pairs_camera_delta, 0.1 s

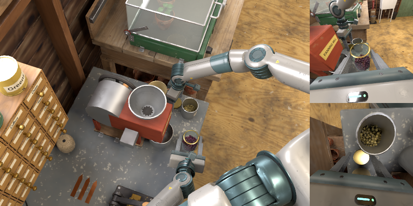R 100 -5 1548, -1 46 89, -49 77 -41, 83. L 148 145 1305, 19 -54 82, 98 17 -11, 70. Camera 1386, 1 -46 -89

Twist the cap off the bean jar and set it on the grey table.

R: position x=+0 y=-7 z=-15 rotation rx=-0.2 ry=+0.4 rz=-0.2 grip=+2 | L: position x=+6 y=-5 z=-8 rotation rx=+2.9 ry=-0.8 rz=-14.1 grip=-10
